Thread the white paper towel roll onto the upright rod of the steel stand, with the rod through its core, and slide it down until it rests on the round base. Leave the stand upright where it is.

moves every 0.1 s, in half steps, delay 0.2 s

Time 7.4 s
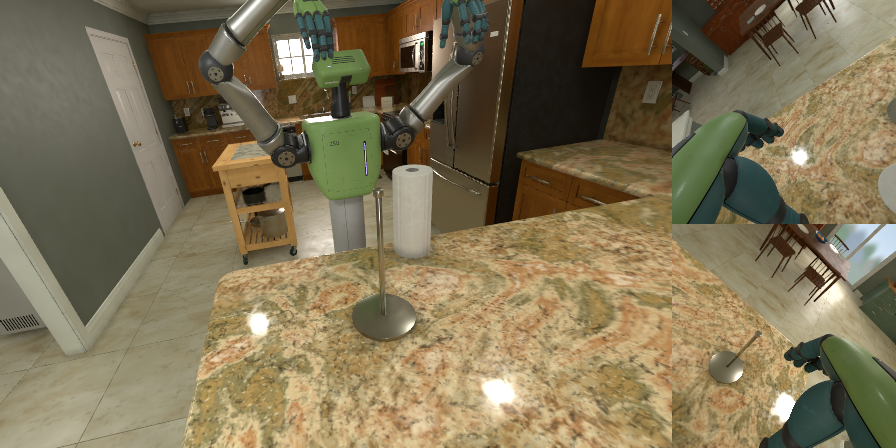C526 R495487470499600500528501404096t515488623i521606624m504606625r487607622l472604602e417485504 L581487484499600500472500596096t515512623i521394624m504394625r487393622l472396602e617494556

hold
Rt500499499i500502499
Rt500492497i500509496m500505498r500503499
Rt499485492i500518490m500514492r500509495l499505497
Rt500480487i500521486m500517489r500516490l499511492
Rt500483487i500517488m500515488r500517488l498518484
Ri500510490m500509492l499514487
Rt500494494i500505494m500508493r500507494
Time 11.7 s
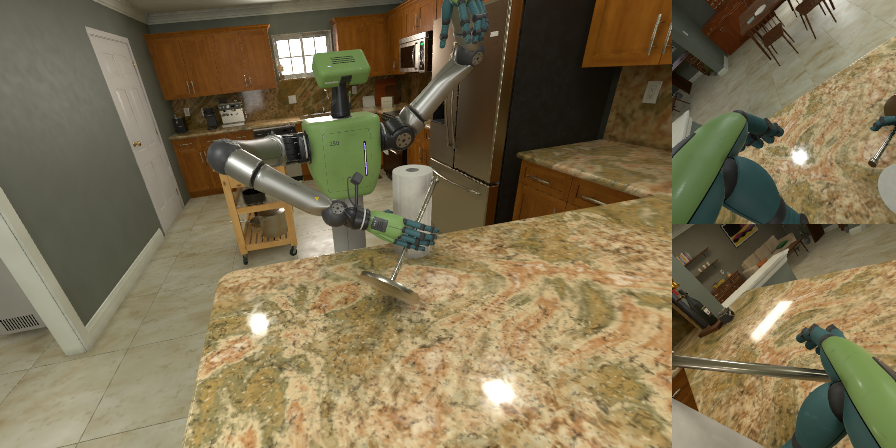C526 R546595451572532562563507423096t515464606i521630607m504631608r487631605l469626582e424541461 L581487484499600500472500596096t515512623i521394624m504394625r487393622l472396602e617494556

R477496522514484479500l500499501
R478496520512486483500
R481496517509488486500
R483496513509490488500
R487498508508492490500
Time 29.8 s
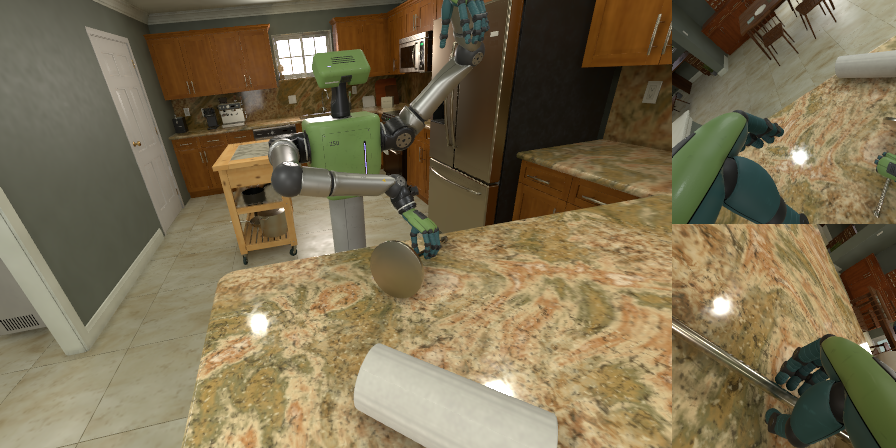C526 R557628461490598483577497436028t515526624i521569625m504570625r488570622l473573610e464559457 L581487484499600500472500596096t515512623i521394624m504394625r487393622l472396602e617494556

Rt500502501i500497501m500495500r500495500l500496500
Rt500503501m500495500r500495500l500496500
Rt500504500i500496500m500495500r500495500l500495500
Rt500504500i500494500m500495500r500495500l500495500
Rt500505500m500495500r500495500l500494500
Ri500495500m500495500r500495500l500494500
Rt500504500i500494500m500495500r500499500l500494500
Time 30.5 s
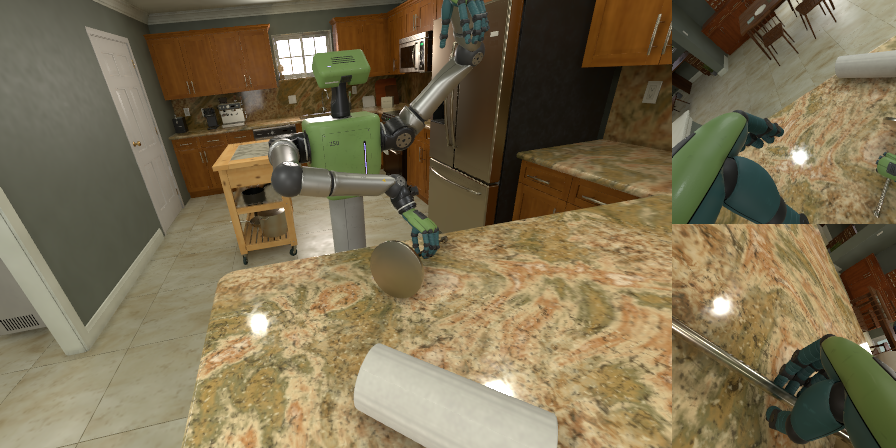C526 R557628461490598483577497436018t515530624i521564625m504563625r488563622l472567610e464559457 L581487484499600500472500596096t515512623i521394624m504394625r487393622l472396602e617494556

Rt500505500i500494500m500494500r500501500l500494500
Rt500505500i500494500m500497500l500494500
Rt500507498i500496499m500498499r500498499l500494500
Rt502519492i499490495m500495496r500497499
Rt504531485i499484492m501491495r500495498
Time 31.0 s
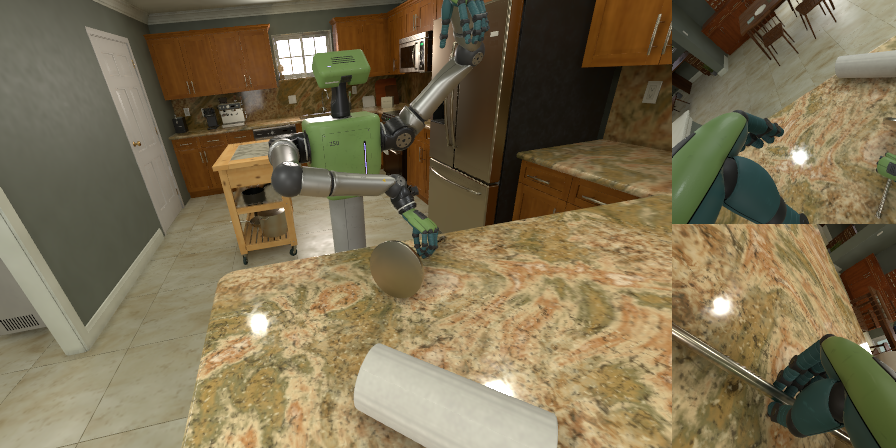C526 R557628461490598483577497436007t515535625i521557626m504557626r487561622l472557610e464559457 L581487484499600500472500596096t515512623i521394624m504394625r487393622l472396602e617494556

Rt504533483i499482491m501490495l501497499
Rr501496499l501496499
hold
Ri497484493
hold
hold
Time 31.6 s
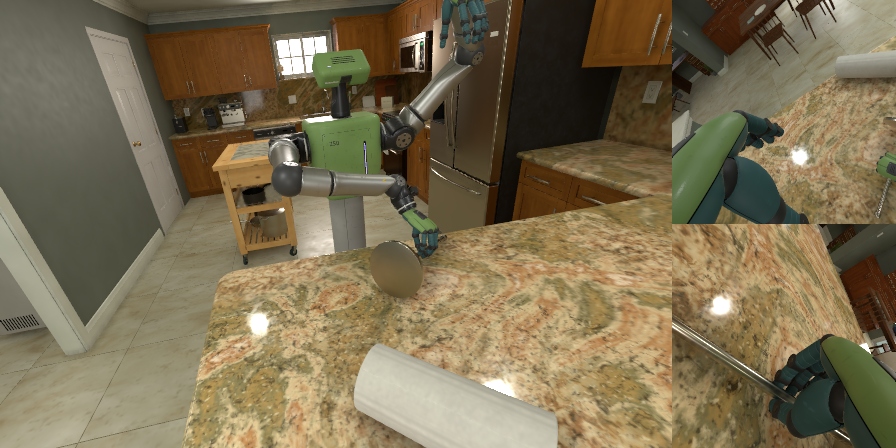C526 R557628461490598482578497437002t516538623i523555625m504556625r488559621l472555610e464559457 L581487484499600500472500596096t515512623i521394624m504394625r487393622l472396602e617494556

R500494500503500497500
R497486497506500494500
R494476494512502490500t504530485i498483492r500496499l502496498e470490495
R492470493516502487500
R490462488521502484500
R487456484524502481500
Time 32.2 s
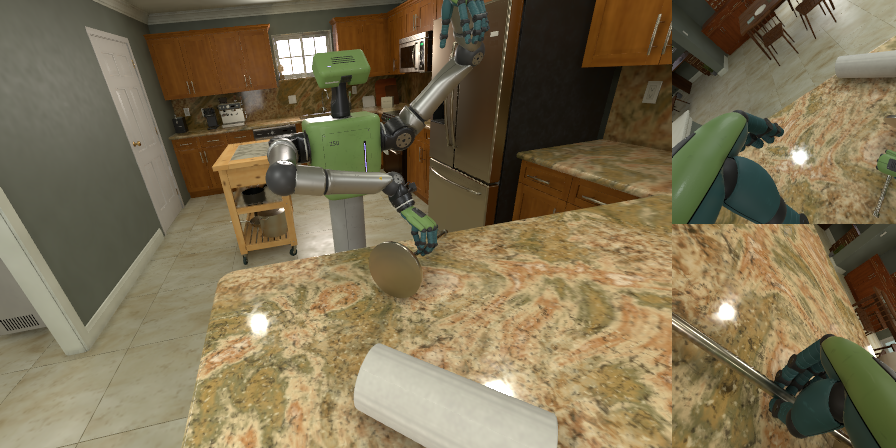C526 R557624460494599488578497437002t516538623i524555625m504556625r488558621l472555610e460558456 L581487484499600500472500596096t515512623i521394624m504394625r487393622l472396602e617494556

R482450479525502477500
R478448477526502475500r500496498l502497499
R475450474528502476500
R476452472528502476500
R476456468527502478500e442502509
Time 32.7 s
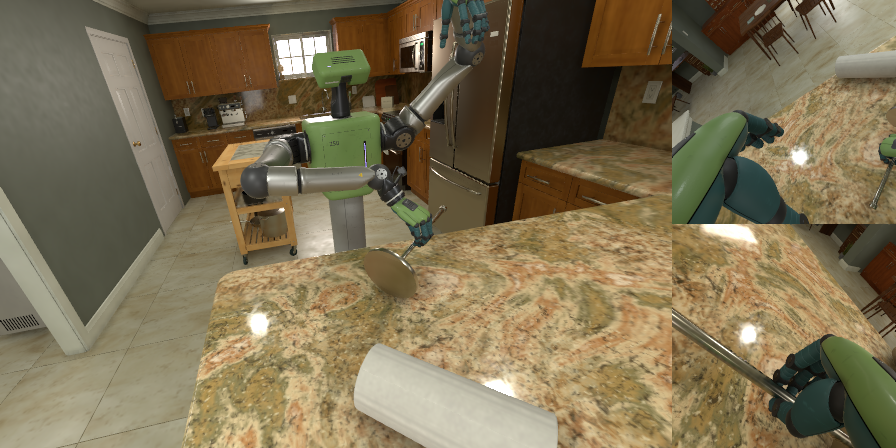C526 R553611456514599511577496436000t517539623i525554624m504554625r488557621l473554609e444558456 L581487484499600500472500596096t515512623i521394624m504394625r487393622l472396602e617494556

R472458466527502478500
R469460463527502478500t502529486i495483492m500493497l502498499
R469464463527500478500
R468468461528500476500
R465474462528502476500t504525488i503485494r501495498l505497499
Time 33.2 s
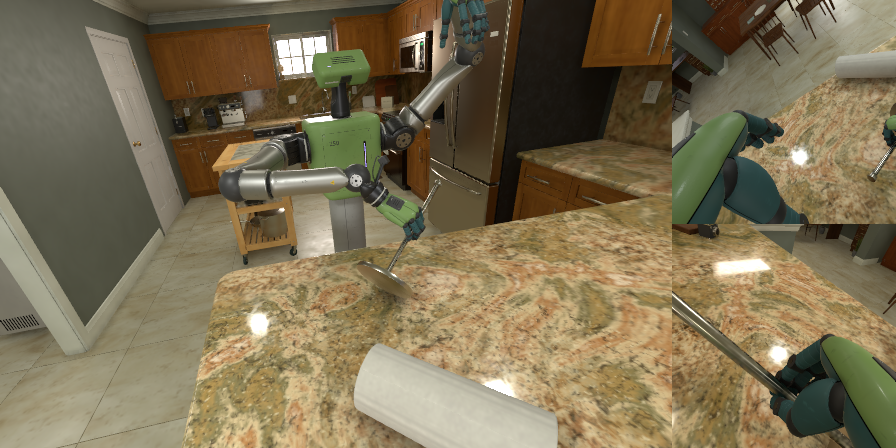C526 R546599447533588534576497435000t516542622i519553624m504552624r487557621l472554609e427560458 L581487484499600500472500596096t515512623i521394624m504394625r487393622l472396602e617494556

R462476458527502478500
R464480457527500478500i502483493l504498499
R465484455527500478500t503524487m500495498r500498499l502500499
R463488455527500478500r500501501l498502500
R461492454527500478500i500481492l497503501
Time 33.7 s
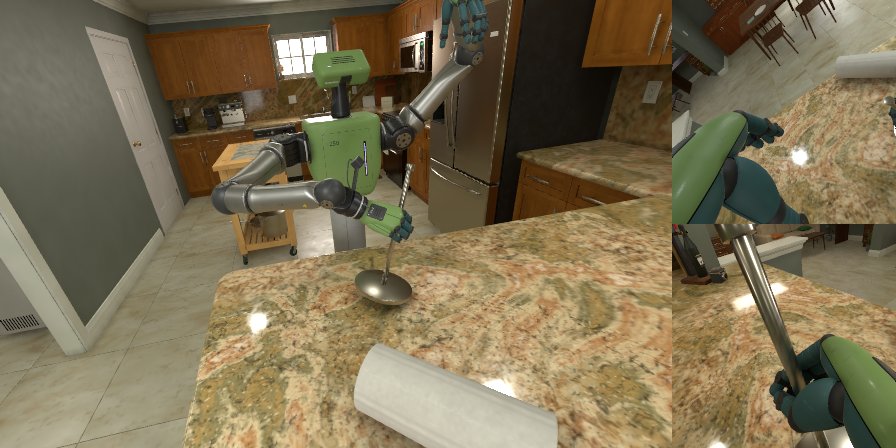C526 R537592436550568554575497434000t515548621i521554625m504550623r488552619l475552608e418570462 L581487484499600500472500596096t515512623i521394624m504394625r487393622l472396602e617494556

R460496453526500480500t505523488
R460500453526498480500
R461500454527498478500t505524487i503480491m501495497e511530504
R463504455527500478500i503480491m501494497r500496498l501499500
R463510457524502481500
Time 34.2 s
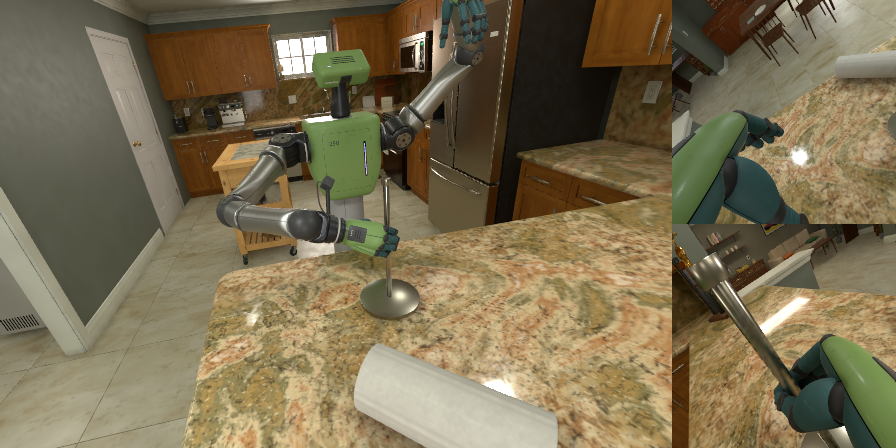C526 R527589424561541568575498434000t514547621i516554625m503549623r488557621l472555609e417582465 L581487484499600500472500596096t515512623i521394624m504394625r487393622l472396602e617494556

R466516458524500481500m501495498
R471522462523500483500t503525486
R476524468519500488500r500498499e531530503
R478520473517500489500i497481491r500499500l500497499e533530503
R481522476516500491500e529524502
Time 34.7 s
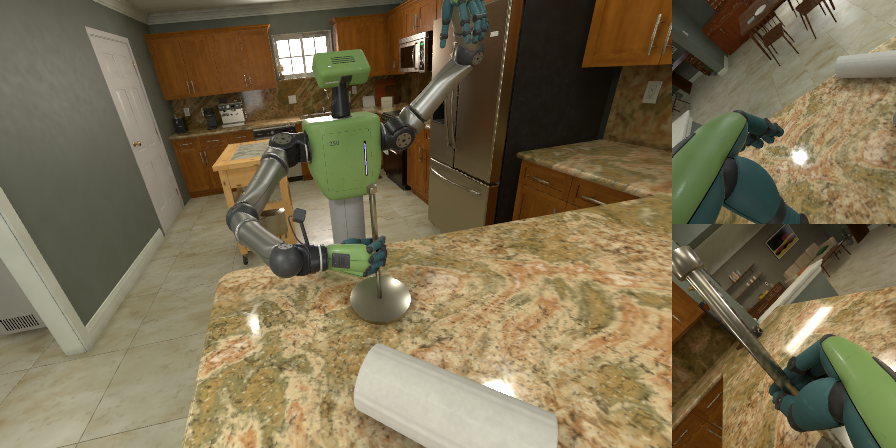C526 R518589414566514574575498433000t516547621i523553625m504547623r488555620l473556609e422589466 L581487484499600500472500596096t515512623i521394624m504394625r487393622l472396602e617494556

R486518480513500494500e523516500
R490516486510500497500i499479491
R495514492507500498500i499479490r500499500
R498512495l500499500
Rm500496498
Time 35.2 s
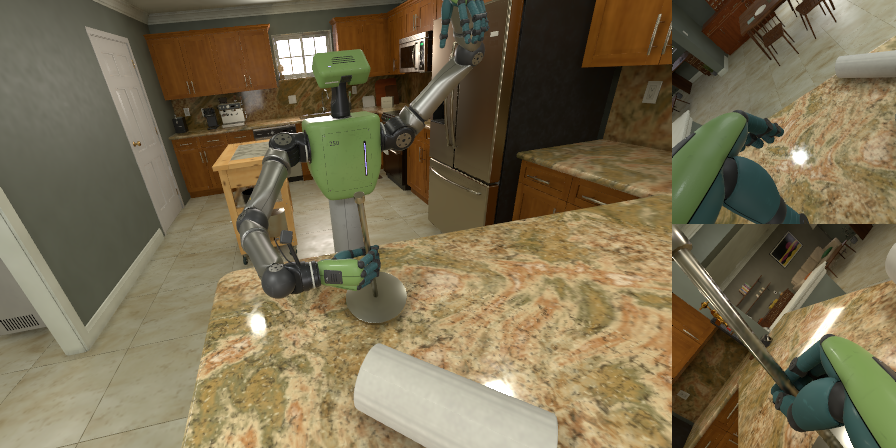C526 R514592409567501574574499433000t516547621i520554626m504547623r488555621l473555609e429594466 L581487484499600500472500596096t515512623i521394624m504394625r487393622l472396602e617494556

Rt502526486r500498500
hold
hold
R501506498499502502500r501498499
R501502498497504503500
R501498498494506504500
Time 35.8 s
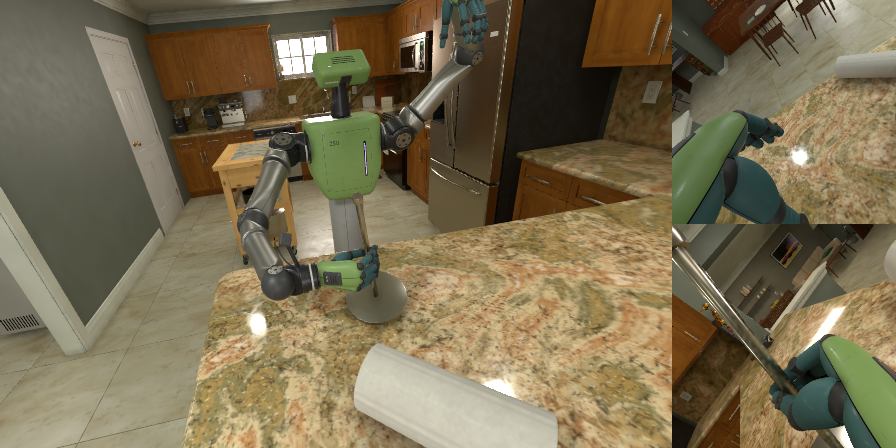C526 R514592409567500574574499433000t516547622i522553626m504547623r487554621l473555609e429595466 L581487484499600500472500596096t515512623i521394624m504394625r487393622l472396602e617494556

R503492499494510506500
R509492499489514507500t502525486i497479490l500498499
R513492498487516508500r500499500
R518494498485516507500r500498499l502497499
R518498498485518507500l504497499
